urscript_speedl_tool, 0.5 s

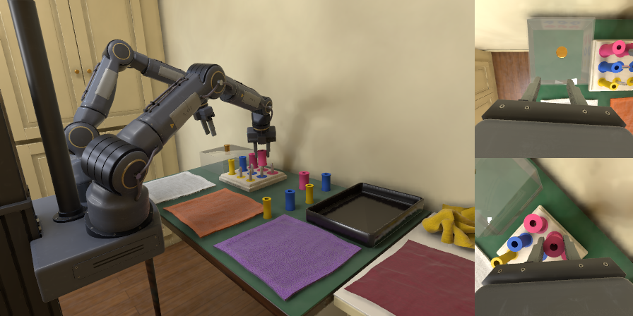R 81 315 1171, 1 94 34, 100 0 -5, 37. L -138 235 1312, 22 97 14, 54 0 -84, 53. Base. Camera 412, -2 27 96, 100 7 0

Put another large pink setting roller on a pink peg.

speedl(in_tool([-0.008, 0.001, 0.023, 0.00, 0.00, 0.00]), a=5) # right
rq_move(177) # right
speedl(in_tool([0.000, 0.000, 0.000, 0.00, 0.00, 0.00]), a=5) # left
rq_move(132) # left
set_base([0.000, 0.000, 0.000])
